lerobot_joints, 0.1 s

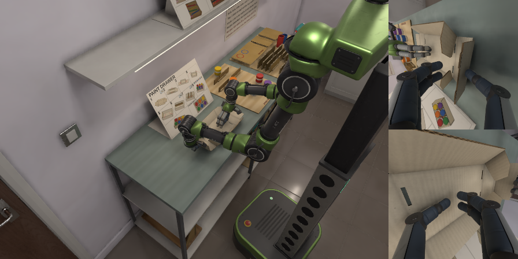R joints -22 19 59 -1 -78 -78, 517 48 883, -10 63 -77, -14 76 64, 12, tips 0 -14 143, 12 15 147, -12 15 147. L joints 17 5 84 5 -90 -99, 487 237 926, 11 -70 -71, -11 70 -70, 42, tips 0 31 145, 12 -28 146, -12 -28 147. Torso joints 806. Base. Camera -199 918 2062, 50 -46 -74, -69 -72 -2
{"right_j1.pos": -22.0, "right_j2.pos": 19.0, "right_j3.pos": 59.3, "right_j4.pos": -0.6, "right_j5.pos": -77.7, "right_j6.pos": -77.6, "right_grip.pos": 10, "right_thumb_x.pos": 0.0, "right_thumb_y.pos": -13.7, "right_thumb_z.pos": 143.3, "right_index_x.pos": 11.5, "right_index_y.pos": 15.4, "right_index_z.pos": 146.6, "right_middle_x.pos": -11.5, "right_middle_y.pos": 15.4, "right_middle_z.pos": 146.6, "left_j1.pos": 17.4, "left_j2.pos": 4.8, "left_j3.pos": 84.0, "left_j4.pos": 4.7, "left_j5.pos": -89.5, "left_j6.pos": -98.6, "left_grip.pos": 33, "left_thumb_x.pos": 0.0, "left_thumb_y.pos": 31.0, "left_thumb_z.pos": 145.5, "left_index_x.pos": 11.5, "left_index_y.pos": -28.0, "left_index_z.pos": 146.3, "left_middle_x.pos": -11.5, "left_middle_y.pos": -27.9, "left_middle_z.pos": 146.7, "t1.pos": 806.2, "forward.pos": 0.0, "left.pos": 0.0, "turn_left.pos": 0.0}

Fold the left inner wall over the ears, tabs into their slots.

{"right_j1.pos": -22.2, "right_j2.pos": 19.6, "right_j3.pos": 55.8, "right_j4.pos": 0.0, "right_j5.pos": -75.3, "right_j6.pos": -77.7, "right_grip.pos": 37, "right_thumb_x.pos": 0.0, "right_thumb_y.pos": -47.7, "right_thumb_z.pos": 149.4, "right_index_x.pos": 11.5, "right_index_y.pos": 15.8, "right_index_z.pos": 146.7, "right_middle_x.pos": -11.5, "right_middle_y.pos": 15.8, "right_middle_z.pos": 146.7, "left_j1.pos": 15.9, "left_j2.pos": 4.6, "left_j3.pos": 85.9, "left_j4.pos": 10.6, "left_j5.pos": -91.8, "left_j6.pos": -96.8, "left_grip.pos": 32, "left_thumb_x.pos": 0.0, "left_thumb_y.pos": 29.0, "left_thumb_z.pos": 145.2, "left_index_x.pos": 11.5, "left_index_y.pos": -27.3, "left_index_z.pos": 146.0, "left_middle_x.pos": -11.5, "left_middle_y.pos": -27.3, "left_middle_z.pos": 146.7, "t1.pos": 804.9, "forward.pos": 0.0, "left.pos": 0.0, "turn_left.pos": 0.0}
